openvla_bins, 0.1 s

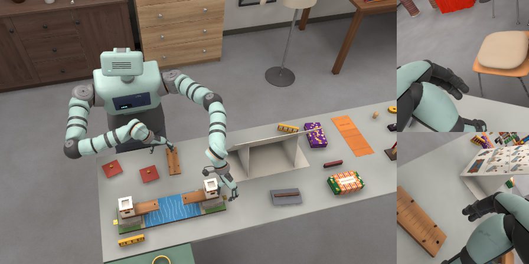R -179 90 1601, 1 71 70, 98 -14 13, 81, tips 13 -9 104, 18 88 105, 3 88 105. L 110 268 1395, -23 77 59, -87 -44 23, 42, tips 13 -12 104, 18 -66 105, 3 -66 105. Base. Camera 1445, 0 -63 -78

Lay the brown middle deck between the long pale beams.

137 131 143 133 127 128 255 128 128 128 128 128 128 128 128 128 128 128 128 128 128 128 133 128 128 128 128 128 128 128 128 128 128 128 128
